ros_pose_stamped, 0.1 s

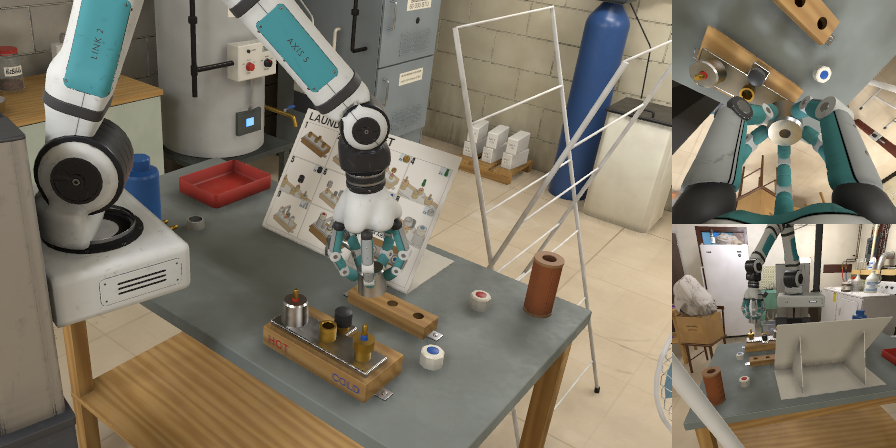R 422 -223 1048, 12 -6 -99, -12 -99 5, 41, tips 0 -25 146, 26 -8 146, 18 24 146, -18 25 146, -26 -8 146. Base. Camera -242 -914 1609, 58 68 -45, 78 -62 6
pose: {position: {x: 0.4224, y: -0.2230, z: 1.0480}, orientation: {x: 0.996, y: -0.059, z: 0.061, w: 0.027}}
gripper: {position: 0.0411}
thumb: {thumb_x: 0.0000, thumb_y: -0.0252, thumb_z: 0.1463}
index: {index_x: 0.0257, index_y: -0.0081, index_z: 0.1459}
middle: {middle_x: 0.0176, middle_y: 0.0242, middle_z: 0.1457}
ring: {ring_x: -0.0178, ring_y: 0.0248, ring_z: 0.1457}
little: {little_x: -0.0262, little_y: -0.0083, little_z: 0.1464}
base: {forward: 0.0000, left: 0.0000, turn_left: 0.000}

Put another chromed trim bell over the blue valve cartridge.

pose: {position: {x: 0.3993, y: -0.2498, z: 1.0348}, orientation: {x: 0.998, y: -0.063, z: 0.008, w: 0.006}}
gripper: {position: 0.0264}
thumb: {thumb_x: 0.0000, thumb_y: -0.0163, thumb_z: 0.1425}
index: {index_x: 0.0174, index_y: -0.0052, index_z: 0.1426}
middle: {middle_x: 0.0097, middle_y: 0.0143, middle_z: 0.1402}
ring: {ring_x: -0.0094, ring_y: 0.0147, ring_z: 0.1408}
little: {little_x: -0.0153, little_y: -0.0046, little_z: 0.1419}
base: {forward: -0.0002, left: -0.0003, turn_left: 0.000}
